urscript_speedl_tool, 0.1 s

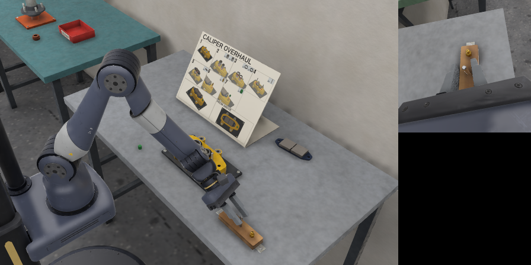R 124 981 780, 62 64 -45, -60 2 -80, 26. Base. Camera 1043, 0 64 76, 100 0 0

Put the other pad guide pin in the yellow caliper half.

speedl(in_tool([0.000, 0.000, 0.000, 0.00, 0.00, 0.00]), a=5)
rq_move(194)
set_base([0.000, 0.000, 0.00])
